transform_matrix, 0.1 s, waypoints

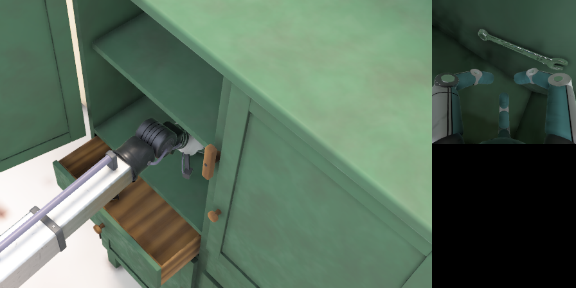R 235 -965 921, 11 -76 -64, 97 22 -9, 39, tips 0 -27 133, 24 14 133, -24 14 133. Camera -446 -317 2176, 42 -41 -81, -62 -78 8
matrix: -0.208 0.972 0.108 0.235 0.612 0.215 -0.761 -0.965 -0.763 -0.092 -0.640 0.921; gripper: 0.039; thumb: 0.000 -0.027 0.133; index: 0.024 0.014 0.133; middle: -0.024 0.014 0.133

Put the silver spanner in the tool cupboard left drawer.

matrix: -0.451 0.887 -0.097 0.227 0.620 0.233 -0.749 -0.954 -0.642 -0.398 -0.655 0.918; gripper: 0.033; thumb: 0.000 -0.028 0.134; index: 0.020 0.012 0.132; middle: -0.019 0.011 0.132
